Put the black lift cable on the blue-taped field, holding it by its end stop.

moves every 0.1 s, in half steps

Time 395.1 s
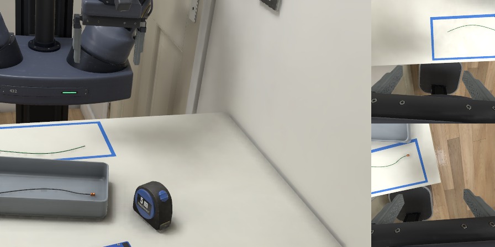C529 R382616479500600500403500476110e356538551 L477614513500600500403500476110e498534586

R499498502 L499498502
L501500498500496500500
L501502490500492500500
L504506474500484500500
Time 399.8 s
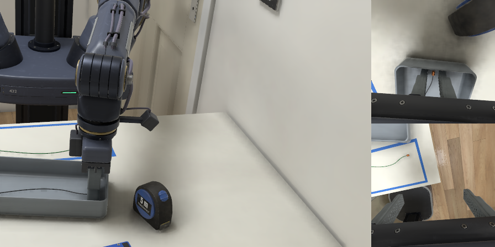C529 R382616479500600500403500476110e356538551 L482653452500600500514500401020e481582530

hold
L501498502500500500480
hold
hold
hold
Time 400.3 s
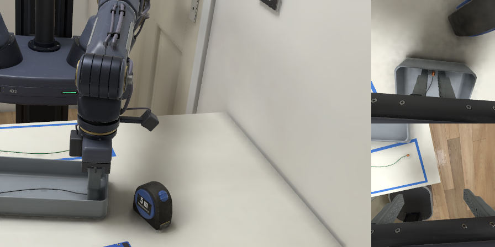C529 R382616479500600500403500476110e356538551 L482653452500600500514500401010e481582529

hold
hold
hold
hold
L501490504
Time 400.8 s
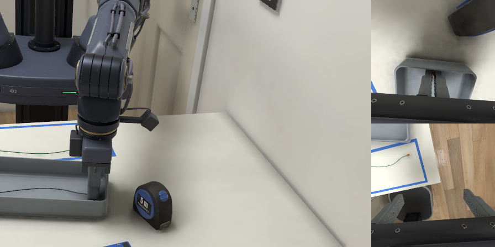C529 R382616479500600500403500476110e356538551 L482653452500600500514500401005e481582529

L499478504498500501500
L495456503
L491438502496500501500
L482418503494500498500
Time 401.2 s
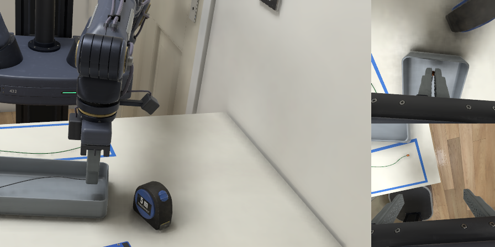C529 R382616479500600500403500476110e356538551 L481643452500600498514498401005e480578531

L477406506494500500500
L471400508494500500500
L472400510494500500500
L473400515494500500500
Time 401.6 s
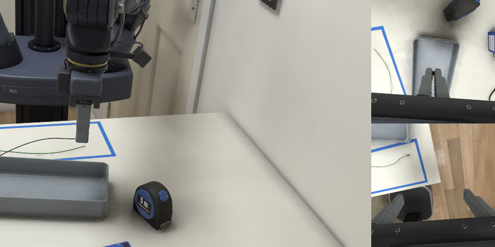C529 R382616479500600500403500476110e356538551 L475622453500600493514493401005e477570535

L480400519494500500500
L487416521494500500500
L496432522494500500500
L499452518
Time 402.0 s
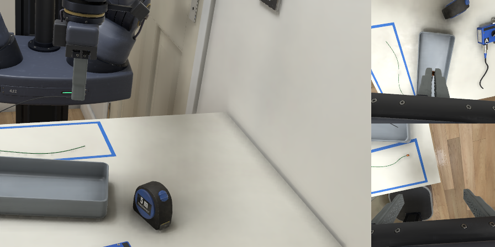C529 R382616479500600500403500476110e356538551 L472607456500599489514489402005e476562540

L500468513
L500486506
L501496504
hold
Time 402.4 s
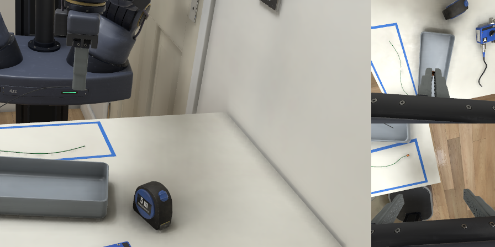C529 R382616479500600500403500476110e356538551 L472603457500599489514489402005e476561541

hold
hold
hold
hold
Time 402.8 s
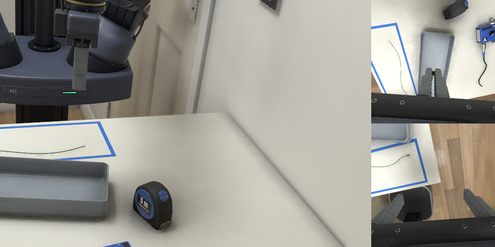C529 R382616479500600500403500476110e356538551 L472603457500599489514489402005e476561541

hold
hold
hold
hold
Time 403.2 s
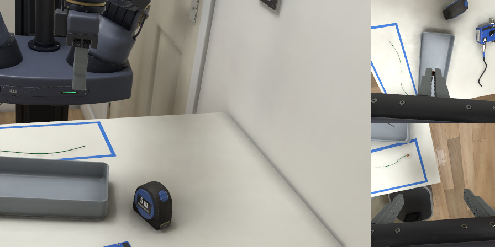C529 R382616479500600500403500476110e356538551 L472603457500599489514489402005e476561541

hold
hold
hold
hold
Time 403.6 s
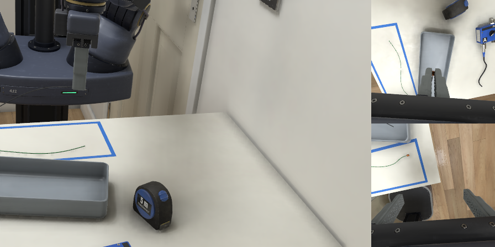C529 R382616479500600500403500476110e356538551 L472603457500599489514489402005e476561541

hold
hold
hold
hold
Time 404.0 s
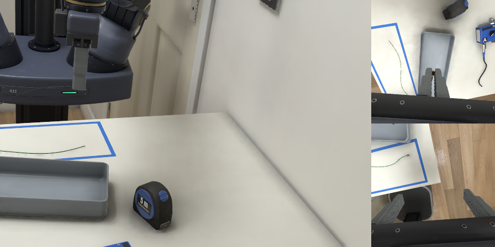C529 R382616479500600500403500476110e356538551 L472603457500599489514489402005e476561541

hold
hold
hold
hold
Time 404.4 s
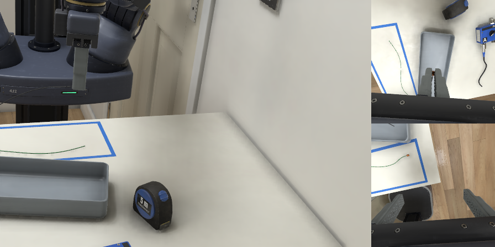C529 R382616479500600500403500476110e356538551 L472603457500599489514489402005e476561541

hold
hold
L499498512
L495498524500498500500
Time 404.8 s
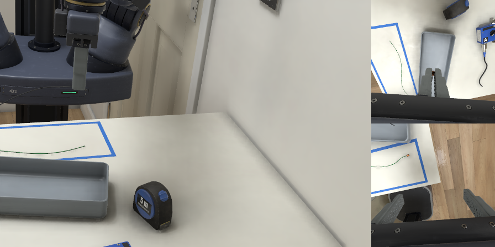C529 R382616479500600500403500476110e356538551 L472603459500599489514489402005e476560542

L487498544502494501500
L481500563506490502500
L476498582508488500500
L471498598510488501500
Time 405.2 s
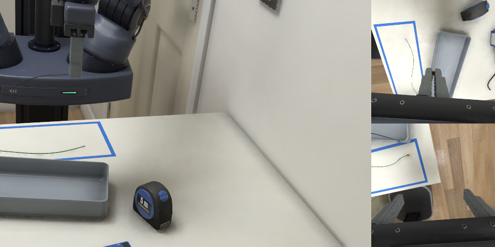C529 R382616479500600500403500476110e356538551 L467603472500600493521493403005e476549553

L468498609510488501500
L469502612508488500500
L473518607508490500500
L479540598506492500500
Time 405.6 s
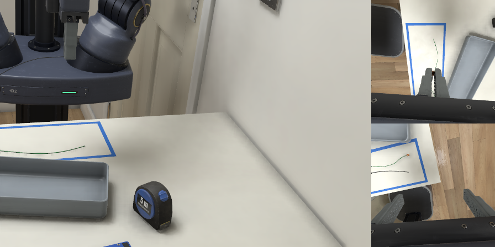C529 R382616479500600500403500476110e356538551 L462605491500600497528497404005e477537569

L493566579
L506586556504498501500
L518600530
L525604516
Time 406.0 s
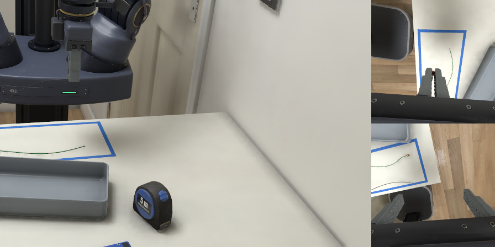C529 R382616479500600500403500476110e356538550 L463625504500600500530500405005e480535575

L526604512
L522600511
L519586508
L515570506
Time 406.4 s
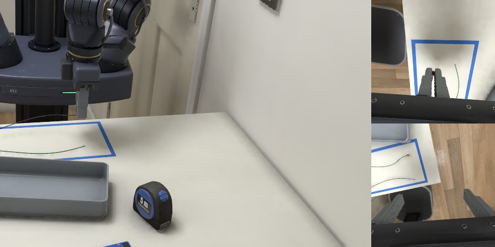C529 R382616479500600500403500476110e356538551 L467644505500600500530500405005e479538568

L511550505
L509540505
L507528504
L506518502
